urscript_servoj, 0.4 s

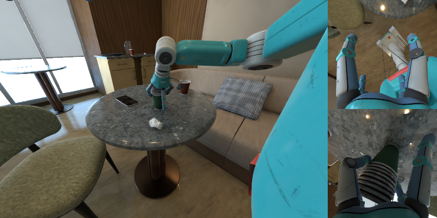R joints 34 62 -38 109 -140 84 164, 507 -409 79, 43 -25 -87, 49 87 -1, 67, tips 0 -41 123, 94 0 111, 0 39 123, -94 0 111. L joints 111 19 -65 87 -71 98 4, 349 -62 342, 0 0 -100, 0 -100 0, 126, tips 0 73 123, 73 0 123, 0 -73 123, -73 0 123. Torso joints 400. Camera 140 -65 277, 61 -62 -49, -72 -70 0
servoj([0.6015, 1.0905, -0.6631, 1.8943, -2.4503, 1.4583, 2.8548]) # right
rq_move(120) # right
set_thumb([0.000, -0.041, 0.123]) # right
set_index([0.094, 0.000, 0.111]) # right
set_middle([0.000, 0.039, 0.123]) # right
set_ring([-0.094, 0.000, 0.111]) # right
servoj([1.9442, 0.3358, -1.1371, 1.5138, -1.2478, 1.7112, 0.0656]) # left
rq_move(0) # left
set_thumb([0.000, 0.073, 0.123]) # left
set_index([0.073, 0.000, 0.123]) # left
set_middle([0.000, -0.073, 0.123]) # left
set_ring([-0.073, 0.000, 0.123]) # left
set_torso([0.400])

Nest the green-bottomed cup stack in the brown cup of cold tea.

rq_move(158) # right
set_thumb([0.000, -0.034, 0.122]) # right
set_index([0.088, 0.000, 0.115]) # right
set_middle([0.000, 0.028, 0.121]) # right
set_ring([-0.088, 0.000, 0.115]) # right
